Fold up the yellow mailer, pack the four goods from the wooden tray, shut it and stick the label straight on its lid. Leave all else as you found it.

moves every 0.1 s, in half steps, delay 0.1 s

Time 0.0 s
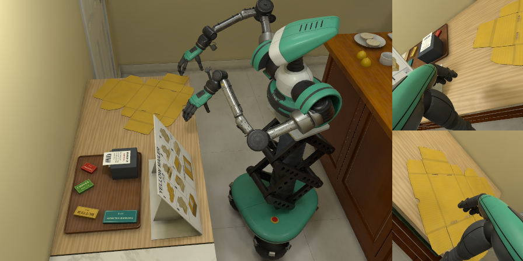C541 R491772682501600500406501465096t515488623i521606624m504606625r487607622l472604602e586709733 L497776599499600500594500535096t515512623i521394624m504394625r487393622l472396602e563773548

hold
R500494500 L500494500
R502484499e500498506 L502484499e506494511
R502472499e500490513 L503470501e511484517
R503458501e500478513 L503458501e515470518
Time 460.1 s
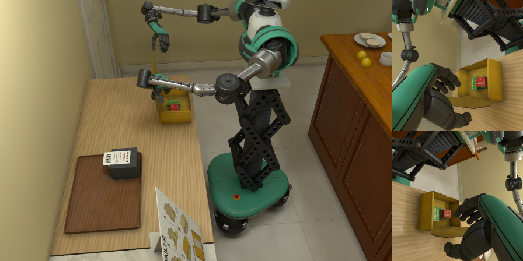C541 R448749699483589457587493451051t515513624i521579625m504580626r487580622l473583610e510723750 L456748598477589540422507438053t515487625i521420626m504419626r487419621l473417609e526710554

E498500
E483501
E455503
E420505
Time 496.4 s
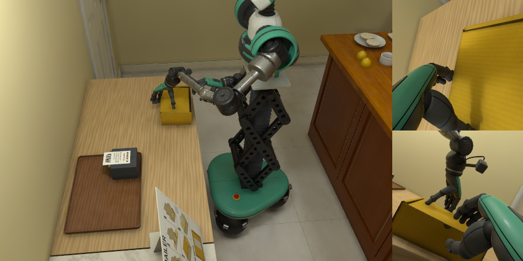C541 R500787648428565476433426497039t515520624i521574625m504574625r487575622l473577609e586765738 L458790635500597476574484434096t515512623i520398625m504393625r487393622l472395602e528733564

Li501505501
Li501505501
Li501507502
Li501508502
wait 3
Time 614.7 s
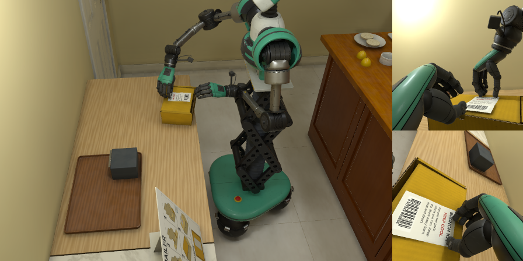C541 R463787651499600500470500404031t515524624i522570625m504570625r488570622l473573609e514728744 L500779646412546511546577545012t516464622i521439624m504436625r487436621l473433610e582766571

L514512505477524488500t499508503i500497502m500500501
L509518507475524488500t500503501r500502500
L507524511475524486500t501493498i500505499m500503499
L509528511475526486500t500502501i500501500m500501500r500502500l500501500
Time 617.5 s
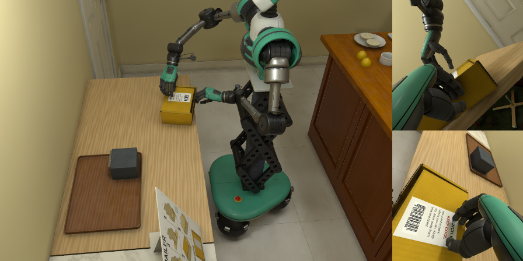C541 R468784651499600500471500404032t515523624i522570625m504570625r488570622l473573609e514727746 L502797652436574519571567478009t515465624i521441626m504442625r487441621l473438610e577758557

R567500491500494498500e512498519
R565500493500496498500e511496517
R551502494500496500500
R537508495
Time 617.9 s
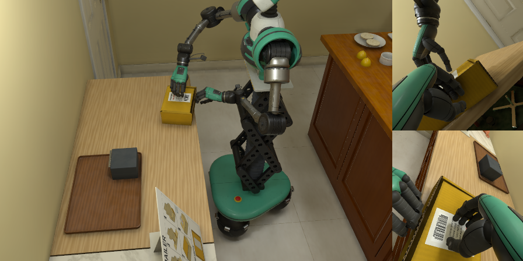C541 R481784649500600500475500403031t515524624i521570625m504570625r488570622l473573609e517727750 L503797652436574519571567478009t515465624i521441626m504442625r487441621l473438610e577758557

R520510498
R508512499
R502512500
R502512500
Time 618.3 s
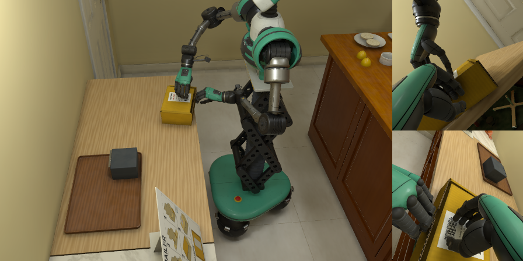C541 R485786649500600500476500403031t515524624i521570625m504570625r488570622l473573609e518728751 L503797652436574519571567478009t515465624i521441626m504442625r487441621l473438610e577758557

R502512500
R502512498
R502510500
R502510500 L500500500
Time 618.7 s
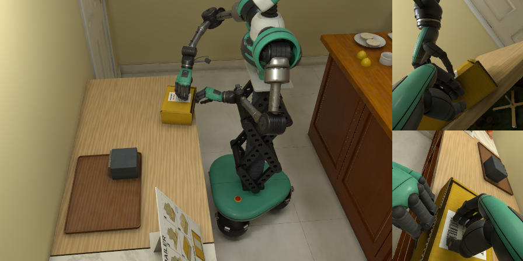C541 R486787649499600500476500403032t515523624i521570625m504570625r488570622l473573609e519729750 L503797652436574519571567478009t515465624i521441626m504442625r487441621l473438610e577758557

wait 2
R496510502t501501500
R490510501i501501500
R486510501t500502500
R486510503m500501501
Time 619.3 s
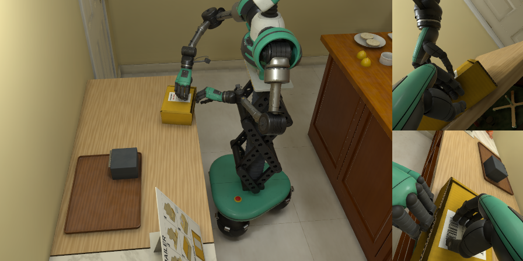C541 R485787649500600500476500403032t516522625i521569625m504570625r488570622l473573609e518729750 L503797652436574519571567478009t515465624i521441626m504442625r487441621l473438610e577758557

R484510503
R482510503t496503499
hold
Rt495502500i499500501
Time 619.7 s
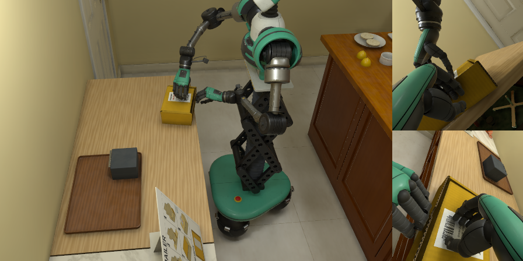C541 R483787649500600500476500403031t518524624i522570625m504569625r488570622l473573609e518729749 L503796652436574519571567478009t515465624i521441626m504442625r487441621l473438610e577758557

Rt496501500m499503502
hold
R492510503t497500500i499501500
R477510506m500504501
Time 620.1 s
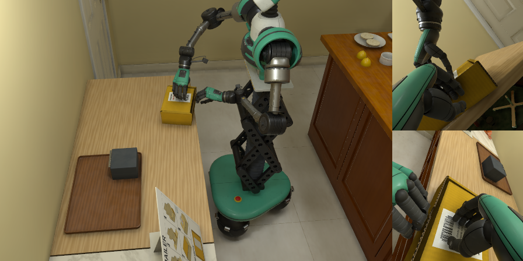C541 R482787648500600499476499403028t514525624i521569626m504569625r488570622l473573609e518729749 L503796652436574519571567478009t515465624i521441626m504442625r487441621l473438610e577758557

R461510507t499499500i499502500
R453508506
R451508506t499498500
R451508508i500501500
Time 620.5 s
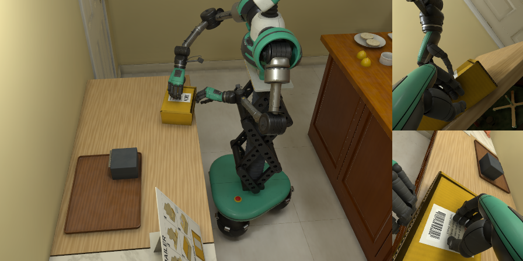C541 R475787649500600500476500403030t514525624i520570626m504570625r488570622l473573609e516728748 L503797652436574519571567478009t515465624i521441626m504442625r487441621l473438610e577758557

R455508508
R463508511i501501500
R470508518t500499500
R484508527t500499501
